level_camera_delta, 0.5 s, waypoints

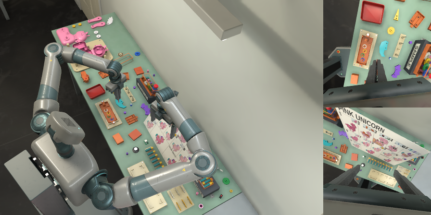R 57 1309 809, 0 100 0, 70 0 -72, 128. L -208 1479 1123, 0 100 1, 60 -1 80, 3. Base. Camera 2421, 3 81 58, 100 -4 0

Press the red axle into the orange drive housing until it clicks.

R500500500500500500500 L456543422499549500497
